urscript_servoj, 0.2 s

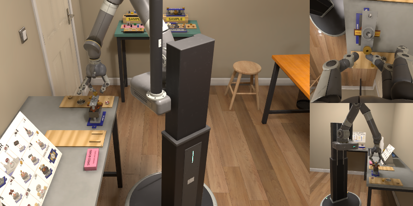R joints -19 28 14 126 -22 32 -18, 423 224 983, 0 1 -100, 59 81 1, 19, tips 0 -19 174, 30 106 171, 0 23 178, -30 109 170. Torso joints 879. Base. Camera -1011 834 1863, 69 -49 -54, -58 -82 -1
servoj([-0.3247, 0.4822, 0.2508, 2.2003, -0.3827, 0.5533, -0.3188])
rq_move(224)
set_thumb([0.000, -0.019, 0.174])
set_index([0.030, 0.106, 0.171])
set_middle([0.000, 0.023, 0.178])
set_ring([-0.030, 0.109, 0.170])
set_torso([0.879])
set_base([0.000, 0.000, 0.0000])

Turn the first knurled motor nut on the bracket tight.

servoj([-0.3609, 0.5250, 0.2471, 2.1189, -0.3967, 0.6053, -0.3088])
rq_move(243)
set_index([0.030, 0.108, 0.170])
set_middle([0.000, 0.012, 0.175])
set_base([0.000, 0.000, -0.0002])
